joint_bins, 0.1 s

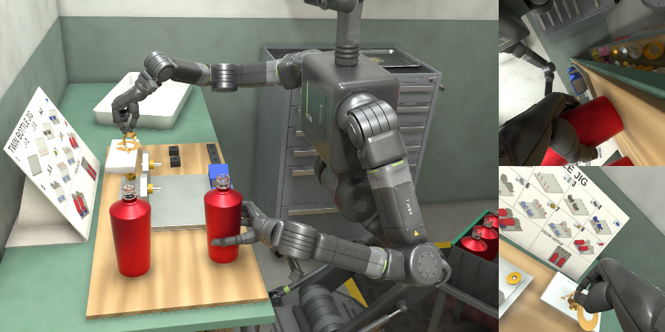R joints 70 44 -53 95 47 -83 44, 594 -251 137, 1 0 -100, 100 -8 1, 0, tips 15 39 124, 16 53 126, 6 44 72, -10 41 64, -21 39 58. L joints -14 30 22 125 100 -68 -138, 381 237 80, 89 -34 -30, 37 93 2, 69, tips 15 -1 124, 21 -86 125, 4 -86 126, -12 -86 122, -28 -94 107. Torso joints 249. Base. Camera 554 1194 762, -21 -86 -46, -98 21 5

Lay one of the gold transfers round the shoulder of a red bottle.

128 128 128 128 128 128 128 0 128 128 128 128 128 128 128 128 128 128 128 128 128 128 128 128 128 128 128 128 128 128 174 128 141 129 128 122 128 128 124 128 128 126 128 128 127 128 128 128 128 128
